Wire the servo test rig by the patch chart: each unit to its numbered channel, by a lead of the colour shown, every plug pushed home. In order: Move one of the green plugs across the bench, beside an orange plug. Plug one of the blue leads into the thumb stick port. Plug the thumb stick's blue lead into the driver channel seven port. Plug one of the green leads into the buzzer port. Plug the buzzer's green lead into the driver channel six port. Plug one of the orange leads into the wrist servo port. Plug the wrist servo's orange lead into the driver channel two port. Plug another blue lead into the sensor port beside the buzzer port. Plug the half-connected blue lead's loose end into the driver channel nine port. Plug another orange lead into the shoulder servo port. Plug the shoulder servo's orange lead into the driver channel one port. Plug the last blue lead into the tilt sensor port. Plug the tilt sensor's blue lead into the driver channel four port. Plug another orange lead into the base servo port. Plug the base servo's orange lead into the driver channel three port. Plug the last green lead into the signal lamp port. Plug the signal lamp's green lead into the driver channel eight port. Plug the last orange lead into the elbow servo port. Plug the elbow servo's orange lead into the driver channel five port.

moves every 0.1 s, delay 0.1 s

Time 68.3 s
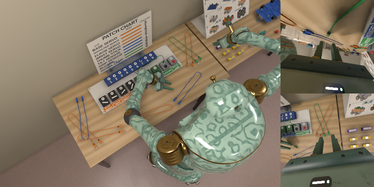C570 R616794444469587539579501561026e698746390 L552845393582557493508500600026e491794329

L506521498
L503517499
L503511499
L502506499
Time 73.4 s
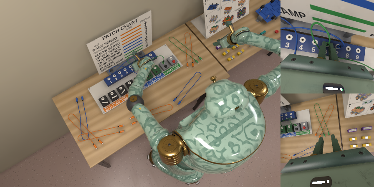C570 R617794444469587539579501561026e698746390 L493842437468581549584500554011e494778342

hold
hold
L500503499
L500499499
L500498499
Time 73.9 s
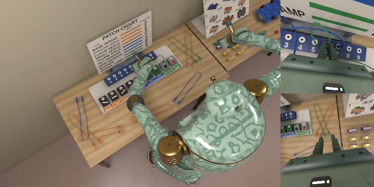C570 R617794444469587539579501561026e698746390 L493842437468581549584500554011e494778342

hold
hold
L500498499500500500515
hold
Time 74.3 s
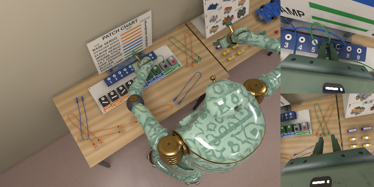C570 R617794445469587539579501561026e698746390 L493842437469582548584500554012e494778342

hold
hold
L502493497
L505482491
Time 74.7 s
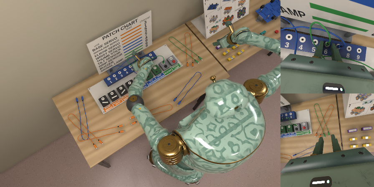C570 R617794445469587539579501561026e698746390 L493842436469582548584500554026e493777342

L507469483
L509459476e472482486
L509453469e470478485
L508453464499500501500e471477483
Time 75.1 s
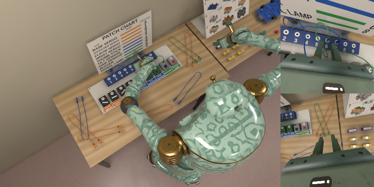C570 R616794445469587539579501561026e698746390 L497827428469581549584500554026e481771336

L506457460495503504500
L504460456490507509500
L503466453485511514500
L501474452480515519500
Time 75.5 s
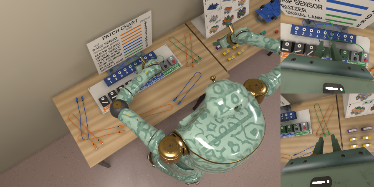C570 R616794445469587539579501561026e698746390 L499809411464582545587512547026e472760330

L500483454475518521500
L498490456472520520500
L498496457469520519500
L497502459468520518500
